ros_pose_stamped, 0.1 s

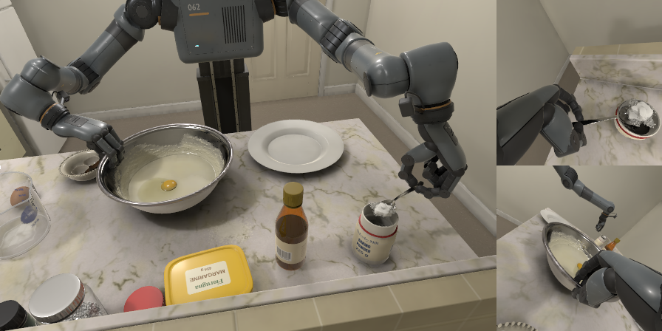R 500 -309 86, 6 20 -98, 31 92 21, 6, tips 17 40 123, 25 62 124, 6 64 124, -14 66 120. L 763 320 107, -9 -31 -95, -65 -71 29, 0, tips 17 -34 108, 24 -51 109, 6 -45 66, -13 -41 59. Camera 1156 -31 519, -79 7 -61, 13 99 -6
right_pose: {position: {x: 0.5003, y: -0.3085, z: 0.0858}, orientation: {x: 0.162, y: 0.981, z: 0.107, w: 0.015}}
right_gripper: {position: 0.0062}
right_thumb: {thumb_x: 0.0169, thumb_y: 0.0399, thumb_z: 0.1229}
right_index: {index_x: 0.0248, index_y: 0.0615, index_z: 0.1244}
right_middle: {middle_x: 0.0056, middle_y: 0.0637, middle_z: 0.1237}
right_ring: {ring_x: -0.0143, ring_y: 0.0657, ring_z: 0.1204}
left_pose: {position: {x: 0.7634, y: 0.3196, z: 0.1073}, orientation: {x: 0.924, y: -0.347, z: 0.014, w: 0.161}}
left_gripper: {position: 0.0000}
left_thumb: {thumb_x: 0.0169, thumb_y: -0.0344, thumb_z: 0.1076}
left_index: {index_x: 0.0243, index_y: -0.0512, index_z: 0.1086}
left_middle: {middle_x: 0.0056, middle_y: -0.0446, middle_z: 0.0662}
left_ring: {ring_x: -0.0134, ring_y: -0.0413, ring_z: 0.0591}

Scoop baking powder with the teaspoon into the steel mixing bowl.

right_pose: {position: {x: 0.5002, y: -0.3080, z: 0.0860}, orientation: {x: 0.161, y: 0.981, z: 0.105, w: 0.015}}
right_gripper: {position: 0.0000}
right_thumb: {thumb_x: 0.0179, thumb_y: 0.0463, thumb_z: 0.1213}
right_index: {index_x: 0.0245, index_y: 0.0575, index_z: 0.1231}
right_middle: {middle_x: 0.0056, middle_y: 0.0627, middle_z: 0.1237}
right_ring: {ring_x: -0.0144, ring_y: 0.0652, ring_z: 0.1203}
left_pose: {position: {x: 0.7534, y: 0.3185, z: 0.1140}, orientation: {x: 0.912, y: -0.368, z: 0.020, w: 0.180}}
left_thumb: {thumb_x: 0.0185, thumb_y: -0.0386, thumb_z: 0.1053}
left_index: {index_x: 0.0244, index_y: -0.0484, index_z: 0.1066}
left_middle: {middle_x: 0.0056, middle_y: -0.0449, middle_z: 0.0655}
left_ring: {ring_x: -0.0135, ring_y: -0.0412, ring_z: 0.0591}
